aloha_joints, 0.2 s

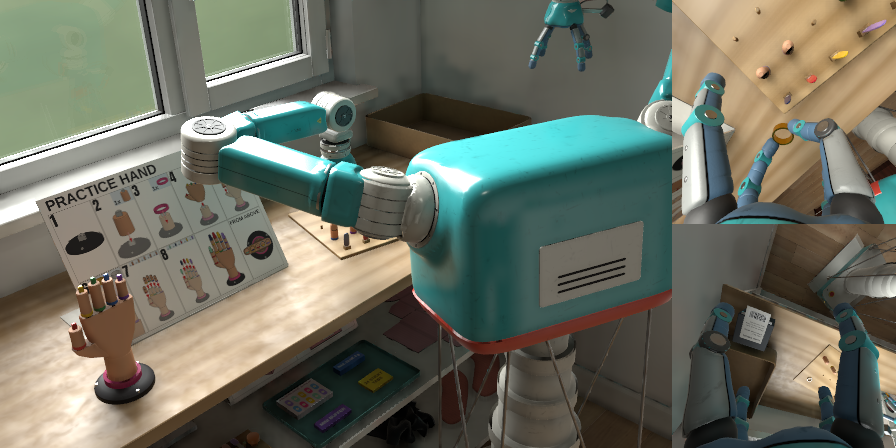R joints 129 78 -93 92 -57 105 131, 438 -324 328, 0 0 -100, 0 100 0, 126, tips 0 -73 123, 72 0 123, 0 72 123, -72 0 123. L joints 91 73 -72 126 -79 86 -5, 385 235 109, 1 -1 -100, 21 -98 1, 19, tips 0 15 123, 80 0 120, 0 -17 123, -79 0 120. Torso joints 299. Base. Camera -935 692 797, 84 -28 -46, -35 -93 -7
[1.591, 1.266, -1.265, 2.198, -1.382, 1.499, -0.086, 0.15, 0.000, 0.015, 0.123, 0.080, 0.000, 0.120, 0.000, -0.017, 0.123, -0.079, 0.000, 0.120, 2.260, 1.363, -1.628, 1.603, -0.999, 1.829, 2.293, 1.00, 0.000, -0.073, 0.123, 0.072, 0.000, 0.123, 0.000, 0.072, 0.123, -0.072, 0.000, 0.123, 0.299, 0.000, 0.000, 0.000]

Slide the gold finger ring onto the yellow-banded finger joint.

[1.571, 1.447, -1.229, 2.273, -1.321, 1.515, -0.082, 0.04, 0.000, 0.010, 0.120, 0.080, 0.000, 0.120, 0.000, -0.009, 0.119, -0.080, 0.000, 0.120, 2.260, 1.363, -1.628, 1.603, -0.999, 1.829, 2.293, 1.00, 0.000, -0.073, 0.123, 0.072, 0.000, 0.123, 0.000, 0.072, 0.123, -0.072, 0.000, 0.123, 0.299, 0.000, 0.000, 0.000]
